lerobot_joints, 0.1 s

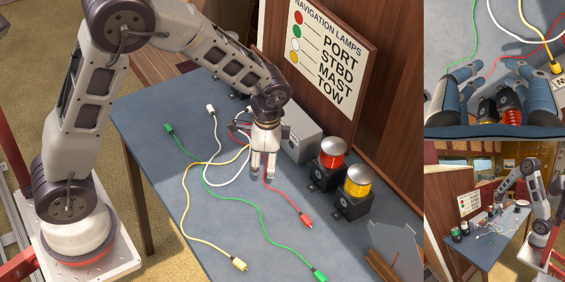R joints 10 19 119 0 41 -62, 744 -84 98, 2 -1 -100, 62 78 1, 37, tips 18 -26 147, 18 27 146, -18 26 147, -18 -26 147. Torso joints 391. Base. Camera 238 -765 1100, 32 60 -74, 87 -48 -2
{"j1.pos": 10.4, "j2.pos": 18.7, "j3.pos": 118.9, "j4.pos": -0.1, "j5.pos": 41.2, "j6.pos": -61.9, "grip.pos": 29, "thumb_x.pos": 18.3, "thumb_y.pos": -26.2, "thumb_z.pos": 146.7, "index_x.pos": 18.4, "index_y.pos": 26.5, "index_z.pos": 146.4, "middle_x.pos": -18.4, "middle_y.pos": 26.4, "middle_z.pos": 146.6, "ring_x.pos": -18.4, "ring_y.pos": -26.3, "ring_z.pos": 146.5, "t1.pos": 391.2, "forward.pos": 0.0, "left.pos": 0.0, "turn_left.pos": 0.0}

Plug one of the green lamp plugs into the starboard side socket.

{"j1.pos": 17.6, "j2.pos": 19.7, "j3.pos": 117.5, "j4.pos": -0.9, "j5.pos": 41.8, "j6.pos": -58.0, "grip.pos": 29, "thumb_x.pos": 18.0, "thumb_y.pos": -26.3, "thumb_z.pos": 146.8, "index_x.pos": 18.4, "index_y.pos": 27.0, "index_z.pos": 146.1, "middle_x.pos": -18.4, "middle_y.pos": 26.5, "middle_z.pos": 146.6, "ring_x.pos": -18.4, "ring_y.pos": -26.1, "ring_z.pos": 146.6, "t1.pos": 391.2, "forward.pos": 0.0, "left.pos": 0.1, "turn_left.pos": 0.0}
